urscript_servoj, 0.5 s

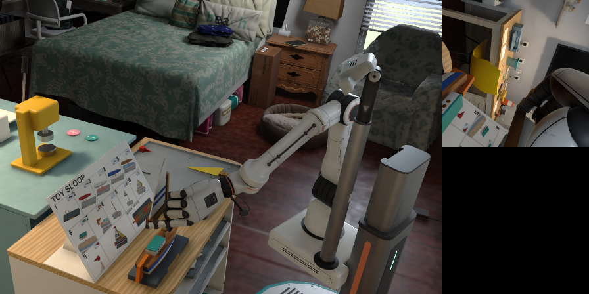R joints -83 2 115 -121 22 43, 256 656 213, 82 41 -40, -43 90 2, 83, tips 22 -3 177, 21 137 179, 9 64 89, -15 61 79, -31 59 72. Torso joints 405. Base. Camera -617 1375 1070, 59 -65 -48, -70 -71 9
servoj([-1.4542, 0.0378, 2.0034, -2.1182, 0.3830, 0.7509])
rq_move(100)
set_thumb([0.022, -0.003, 0.177])
set_index([0.021, 0.137, 0.179])
set_middle([0.009, 0.064, 0.089])
set_ring([-0.015, 0.061, 0.079])
set_little([-0.031, 0.059, 0.072])
set_torso([0.405])
set_base([0.000, 0.000, 0.0000])

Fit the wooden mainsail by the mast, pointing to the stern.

servoj([-1.4532, 0.1369, 2.0942, -2.5321, 0.5164, 1.1226])
rq_move(128)
set_thumb([0.021, 0.019, 0.179])
set_index([0.021, 0.126, 0.182])
set_ring([-0.014, 0.061, 0.079])
set_little([-0.030, 0.059, 0.072])
